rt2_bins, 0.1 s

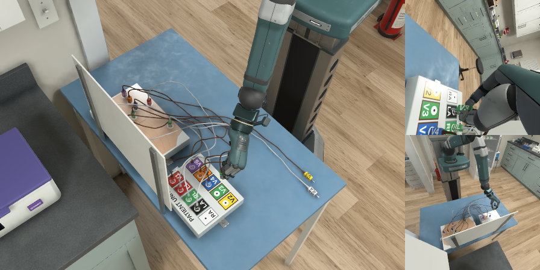R 665 168 134, 41 -25 -88, 71 69 14, 1, tips 16 35 124, 16 57 125, 7 45 63. Base. Camera 1148 493 1199, -42 -36 -83, -66 76 1

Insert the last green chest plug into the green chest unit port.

0 133 129 117 122 128 134 254 128 127 128 128 129 128 128 128 128 128 128 128
